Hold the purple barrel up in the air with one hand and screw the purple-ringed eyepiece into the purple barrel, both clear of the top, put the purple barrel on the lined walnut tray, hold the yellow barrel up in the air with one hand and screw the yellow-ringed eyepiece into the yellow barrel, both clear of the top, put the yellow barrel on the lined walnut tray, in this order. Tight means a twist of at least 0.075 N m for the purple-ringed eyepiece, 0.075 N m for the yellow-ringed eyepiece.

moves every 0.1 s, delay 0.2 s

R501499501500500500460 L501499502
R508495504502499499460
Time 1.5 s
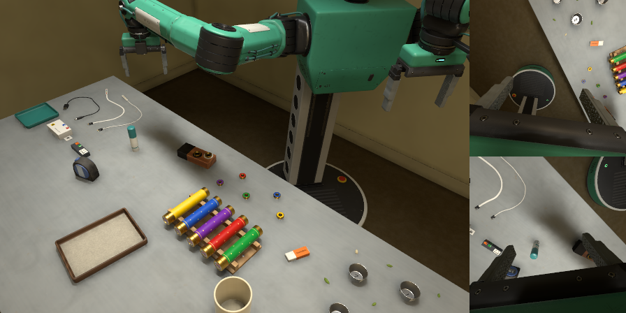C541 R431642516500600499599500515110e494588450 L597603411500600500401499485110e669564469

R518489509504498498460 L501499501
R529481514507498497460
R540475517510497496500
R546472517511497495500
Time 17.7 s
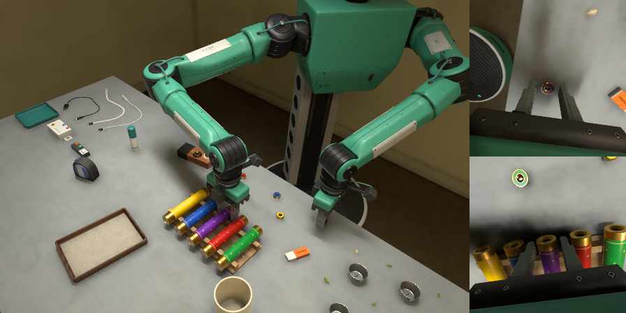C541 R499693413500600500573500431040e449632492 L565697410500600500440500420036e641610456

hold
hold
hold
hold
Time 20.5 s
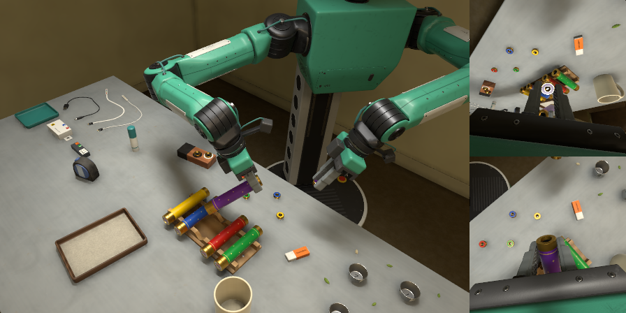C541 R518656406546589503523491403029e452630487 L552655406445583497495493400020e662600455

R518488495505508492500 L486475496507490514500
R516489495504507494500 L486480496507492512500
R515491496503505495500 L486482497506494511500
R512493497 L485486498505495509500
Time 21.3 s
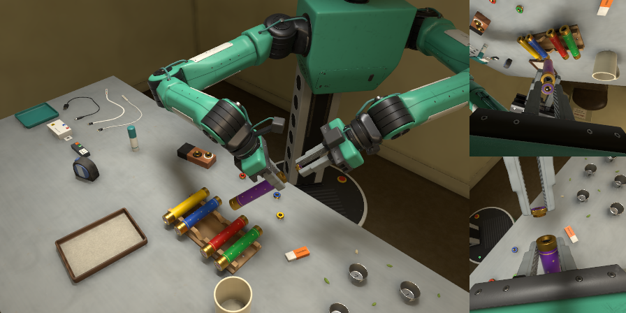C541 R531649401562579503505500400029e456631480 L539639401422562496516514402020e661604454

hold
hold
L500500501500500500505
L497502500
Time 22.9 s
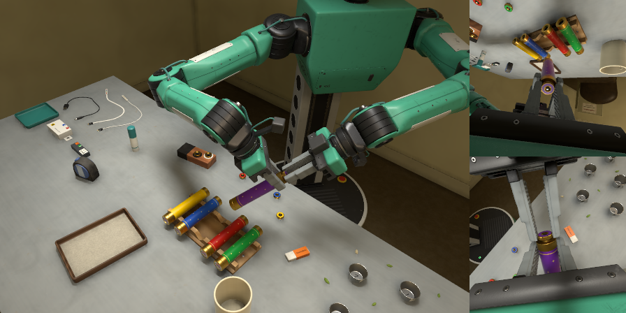C541 R531649401561579503505500400029e456631480 L533644400421561496502496400020e654609454

L500500502459532498500
L500500501459532498500
L501499501459532498500
L501499501459532498500
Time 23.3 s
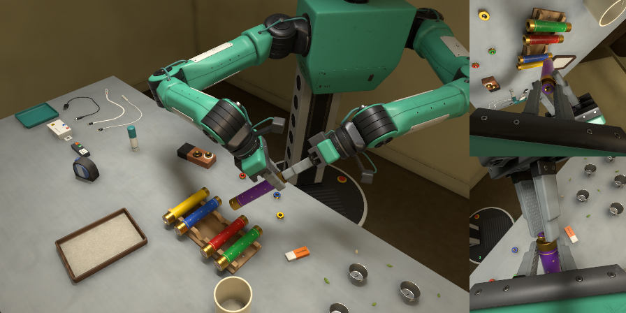C541 R531649401561579503505500400029e456631480 L533644401421562495458441431020e654615454

L500499501459532498500
L500500501459532498500
L500499501460532498500e494507501
L501499501462529498500
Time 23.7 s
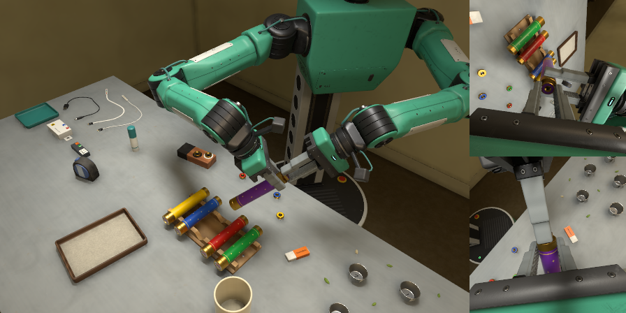C541 R531649401561579503505500400029e456631480 L533644401421562496438421504020e654619454

L500499501476518499500
hold
L500499501
hold
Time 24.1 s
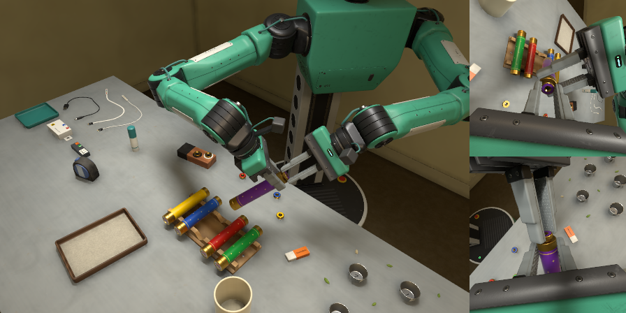C541 R531649401561579503505500400029e456631480 L533644401421562496447436556020e653622454

L501499501500500500510
hold
L500499501
hold
L501499502503497500500
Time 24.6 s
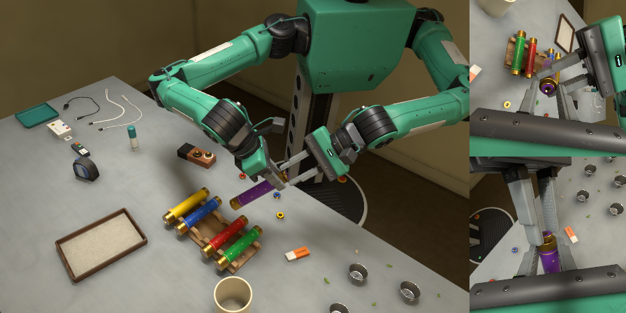C541 R531649401562579503505500400029e456631480 L533644400421562496447437557030e653622454

L501498502517486501500
L501498502533474502500
L502498501540468503500
L502498501541467503500
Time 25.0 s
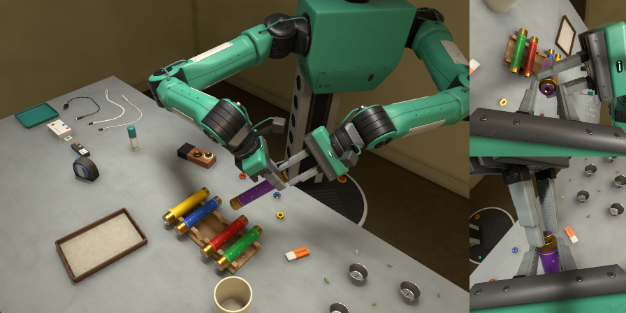C541 R531649401562579503506500400029e456631480 L532644401421562496443430543030e653621454

L501499501542468502500
L501499502542468502500e497490500
L501498502541467502500
L502498501541467503500
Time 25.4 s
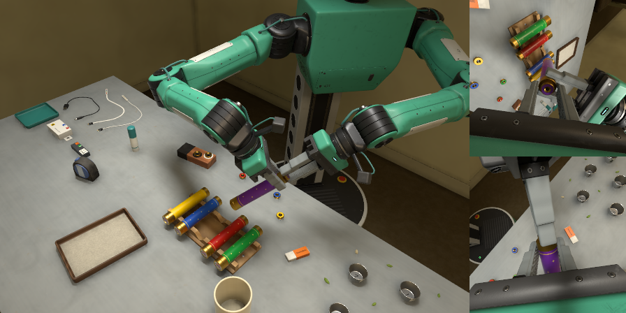C541 R531649401562579503506500400029e456631480 L533644400421562496443425466030e654618454

L502498501541467503500
L501499501541467502500
L501498502541468502500
L501499502541468503500
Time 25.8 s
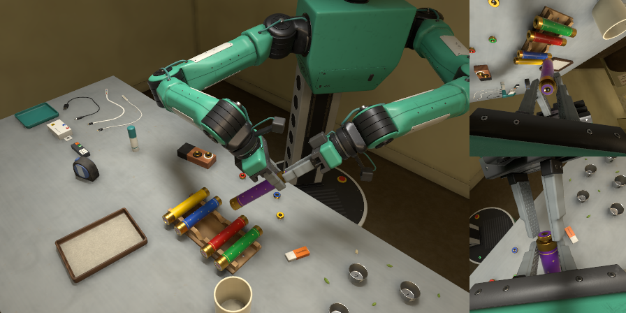C541 R531649401562579503506500400029e456631480 L533644400421561495479466408030e654613454

L502499501542467503500e497487501
L502498502542467502500
L501498502541468502500
L501499502541468502500
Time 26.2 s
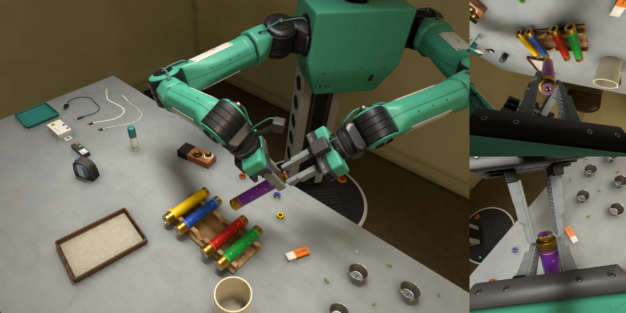C541 R531649401562579503506500400029e456631480 L533644400421561496528529409030e654607454

L501499501541467502500
L501499501541467502500
L501498502541468502500
L501498502541468502500
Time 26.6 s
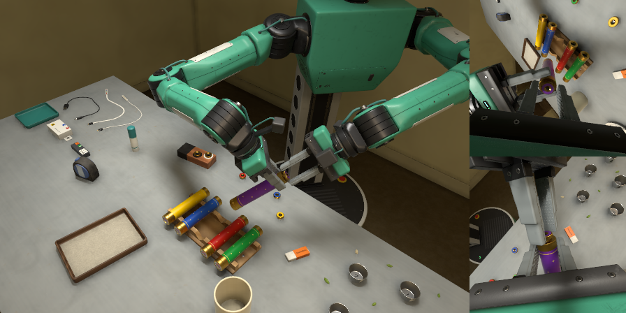C541 R531649401562579503506500400029e456631480 L533644400421562496559573466030e653601455

L501499502541467502500
L501499502541467502500
L501499502541468503500
L501498501538470503496
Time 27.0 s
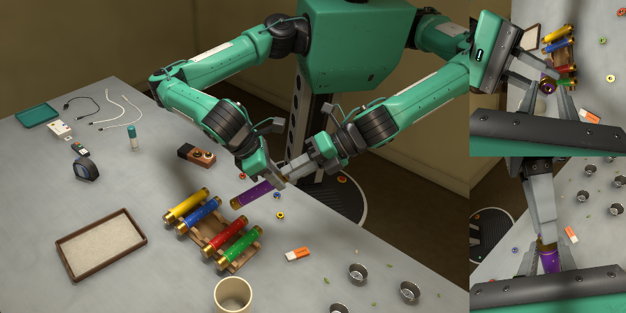C541 R531649401562579503506500400029e456631480 L533644400421562495553571545030e652594456

L501498501524481501500
L501498501509494500496
L501500502501499500496
L501499502500500500496
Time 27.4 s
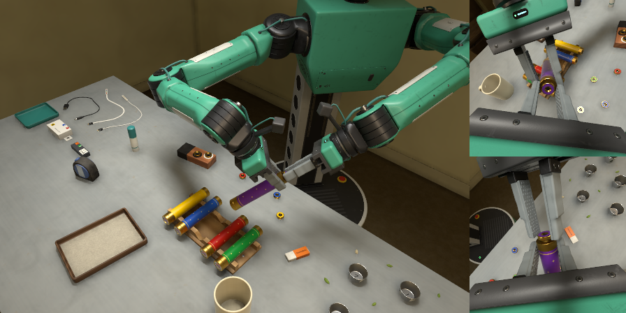C541 R531649401562579503506500400029e456631480 L533644400421561495522536591026e649589458

L501498502500500500496
hold
L501499501499501500496
hold
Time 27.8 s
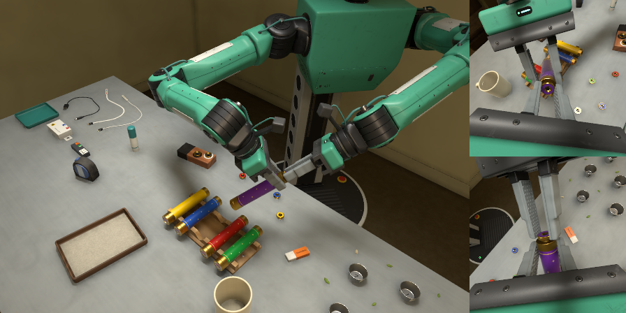C541 R531649401562579503506500400029e456631480 L533644400421562496521534592021e649589458

L501499501500500500505
hold
hold
L501498502482514499500
L501499502463528498500
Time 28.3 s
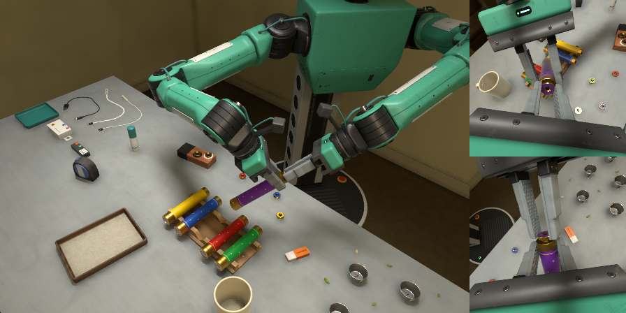C541 R531649401562579503505500400029e456631480 L533644400421562496522534591021e649589458

L501499501458533498500
L501499501458533498500
L501499501458533498500
L501498502458534498500e501517497
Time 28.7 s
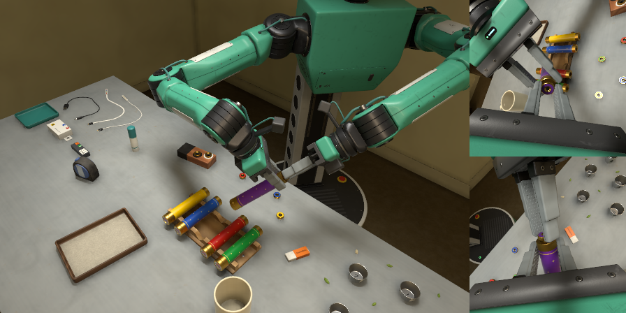C541 R531649401562579503506500400029e456631480 L533644401422562495545562564021e651593456

L501498502458534498500
L501498502458533499500
L501498501458533499500
L501499501458533498500
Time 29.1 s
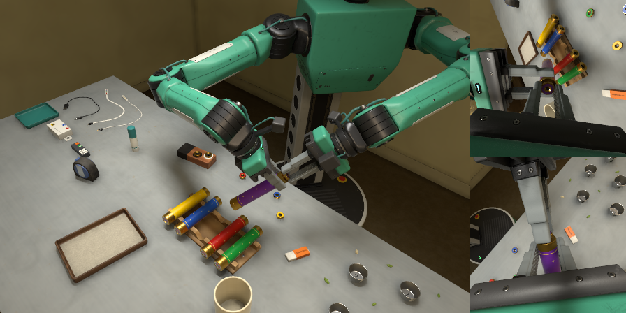C541 R531649401562579503506500400029e456631480 L533644400422562496562577487021e653600455

L501499501457533498500
L501499502457534498500
L501498502458534498500
L501498501458533498500
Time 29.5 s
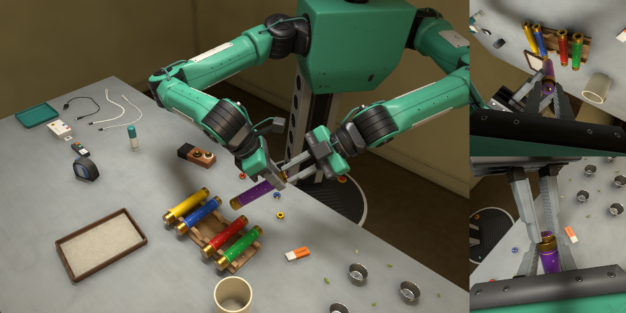C541 R531649401562579503505500400029e456631480 L533644400422562495533535413021e654607454

L501499501458533498500
L501499501458534498500e496513500
L501499501458534498500
L501498502458533498500
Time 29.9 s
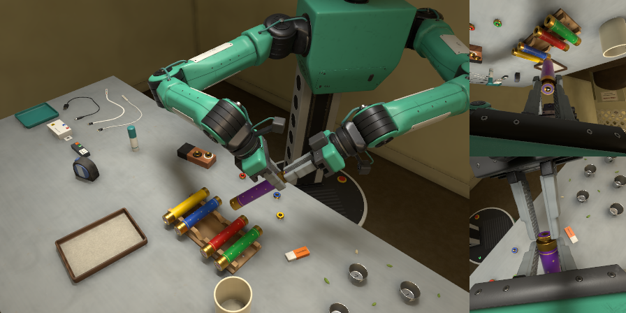C541 R531649401562579503505500400029e456631480 L533644400421562495484472405021e655613454

L501499502458533498500
L501498501458533498500
L501498501457533498500
L501498501457533498500
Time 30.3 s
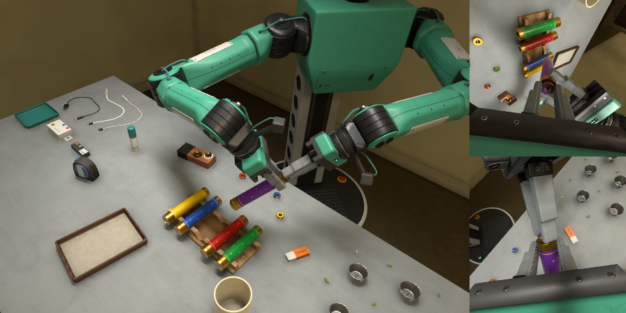C541 R531649401562579503505500400029e456631480 L533644401421561496445427459021e654618454

L501498501457533498500
L501498501460531498510
L501498501476519499500
L501499502492506499500
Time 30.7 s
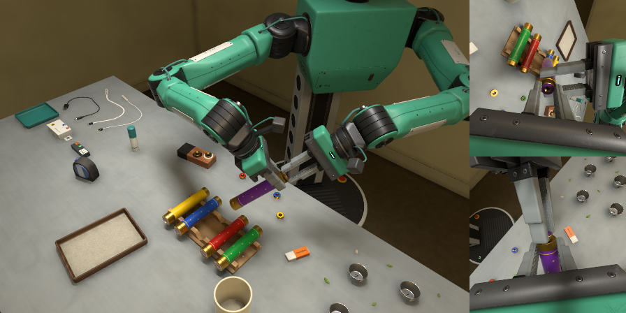C541 R531649401562579503505500400029e456631480 L533644400421561495442429540020e654622454

hold
L501499502500500500500
hold
hold
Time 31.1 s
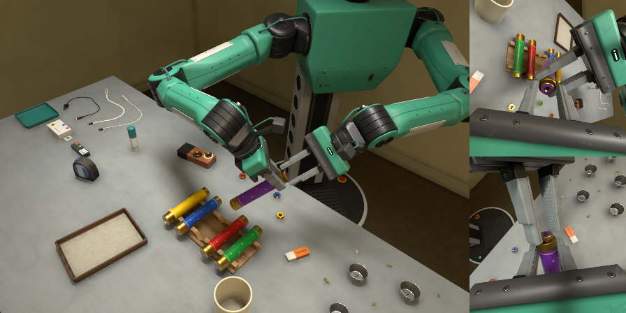C541 R531649401562579503506500400029e456631480 L533644400422562495450441564031e653622454

L501499502518486501500
L501499502536472502500e497493499
L501498501541467503500
L501498501542467503500
L501498501542467503500
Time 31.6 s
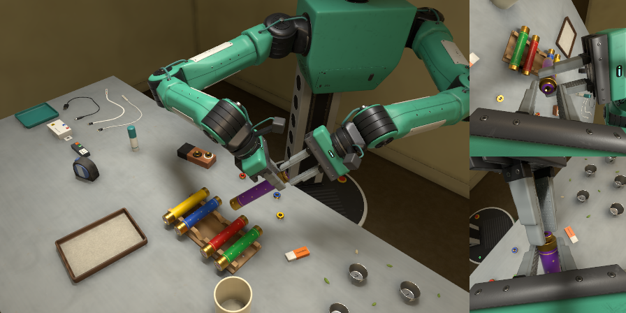C541 R531649401562579503506500400029e456631480 L533644401421562496441427534031e653621454

L501499502542467502500
L501499502542467502500
Re502501497 L501499502542467502500e498489500
L501498501542466503500
